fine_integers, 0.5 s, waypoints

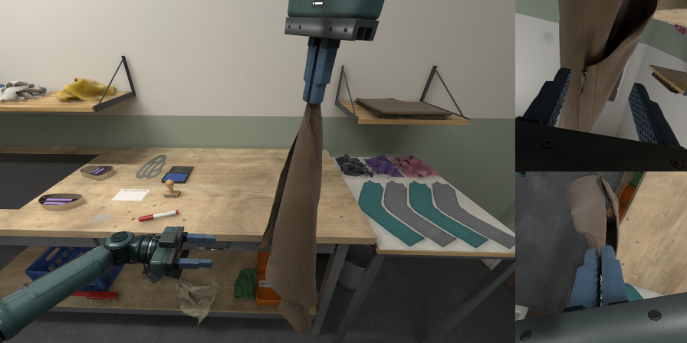R 454 -86 1142, 7 5 -100, 81 58 8, 4. L 463 121 765, 5 -99 -12, 100 5 -1, 60. Base. Head 0 32. Camera 119 0 1209, 85 0 -52, 0 -100 0
45428,-8562,114237,14215,27562,1104,395,46252,12130,76462,12535,13218,-11225,5959,0,0,0,2,5510

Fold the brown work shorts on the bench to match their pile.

45403,-8560,114320,14208,27556,1107,608,46240,12130,76474,12535,13215,-11224,5959,16,2,0,2,5517
